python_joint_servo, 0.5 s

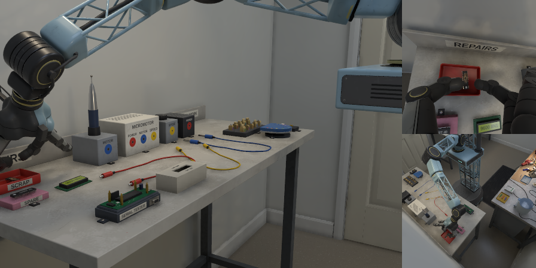R joints -21 73 51 71 83 -66 0, 784 575 56, 56 -11 -82, 5 -99 16, 21, tips 0 -23 158, 30 122 159, 0 21 160, -30 122 160. Torso joints 555. Base. Camera -66 1050 306, 57 -80 -21, -82 -58 1
arm.servo_j([-0.370, 1.283, 0.887, 1.245, 1.452, -1.158, 0.007])
arm.gripper.move(0.021)
arm.move_thumb(0.000, -0.023, 0.158)
arm.move_index(0.030, 0.122, 0.159)
arm.move_middle(0.000, 0.021, 0.160)
arm.move_ring(-0.030, 0.122, 0.160)
torso.move(0.555)
base.move(0.000, 0.000, 0.000)

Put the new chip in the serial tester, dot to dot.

arm.servo_j([-0.331, 1.239, 0.970, 1.269, 1.554, -1.176, 0.240])
arm.move_thumb(0.000, -0.024, 0.158)
arm.move_index(0.030, 0.126, 0.155)
arm.move_ring(-0.030, 0.126, 0.156)
